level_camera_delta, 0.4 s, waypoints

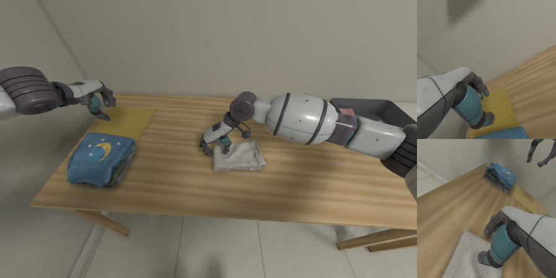R 39 564 420, 15 99 0, -99 15 5, 48, tips 22 24 154, 30 92 154, 6 92 154. L -388 382 486, -1 97 26, 4 26 -97, 44, tips 21 -26 153, 30 -90 154, 6 -91 154. Base. Head 0 49. Camera 1395, 0 75 66, 100 0 0

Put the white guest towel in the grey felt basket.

R500524500500500500501t500500500i500500500m500500500 L500500500500500500501t500500500 B500500500
